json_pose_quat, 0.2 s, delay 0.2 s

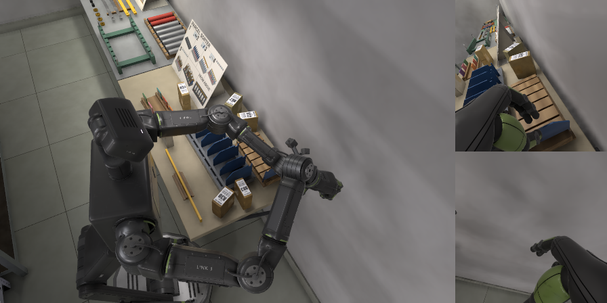R 603 -117 375, 0 0 -100, 100 0 0, 96, tips 15 -12 123, 23 106 124, 6 106 125, -10 40 66, -21 39 60. L 595 165 137, 29 13 -95, 27 -96 -5, 16, tips 15 -32 124, 24 -62 125, 7 -63 126, -10 -40 66, -22 -39 59. Base. Camera 202 -584 1326, 13 58 -81, 98 -21 1
{"right": {"position": [0.603, -0.117, 0.375], "rotation": [0.001, -0.707, -0.707, 0.001], "gripper": 0.096, "thumb": [0.015, -0.012, 0.123], "index": [0.023, 0.106, 0.124], "middle": [0.006, 0.106, 0.125], "ring": [-0.010, 0.040, 0.066], "little": [-0.021, 0.039, 0.060]}, "left": {"position": [0.595, 0.165, 0.137], "rotation": [0.048, -0.978, -0.129, -0.157], "gripper": 0.016, "thumb": [0.015, -0.032, 0.124], "index": [0.024, -0.062, 0.125], "middle": [0.007, -0.063, 0.126], "ring": [-0.010, -0.040, 0.066], "little": [-0.022, -0.039, 0.059]}, "base": [0.000, 0.000, 0.000]}

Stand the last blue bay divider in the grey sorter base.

{"right": {"position": [0.603, -0.118, 0.375], "ring": [-0.010, 0.041, 0.066], "little": [-0.021, 0.039, 0.059]}, "left": {"position": [0.594, 0.166, 0.116], "rotation": [0.076, -0.977, -0.124, -0.155], "index": [0.024, -0.063, 0.125], "ring": [-0.010, -0.040, 0.065], "little": [-0.021, -0.040, 0.059]}}
